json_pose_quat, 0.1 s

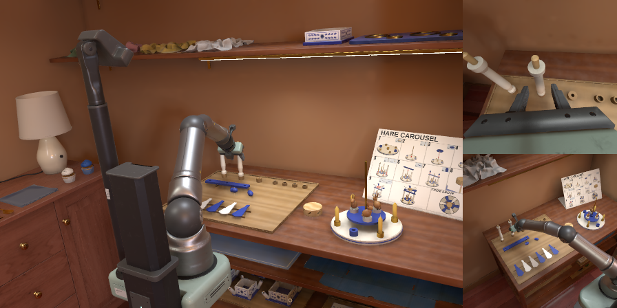R 816 292 910, 69 12 -71, 17 -98 0, 46. Camera -850 -786 1594, 79 53 -32, 52 -85 -10
{"arm": {"position": [0.816, 0.292, 0.910], "rotation": [0.034, -0.921, -0.080, -0.379], "gripper": 0.046}}

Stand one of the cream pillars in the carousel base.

{"arm": {"position": [0.830, 0.294, 0.895], "rotation": [0.032, -0.920, -0.081, -0.383]}}
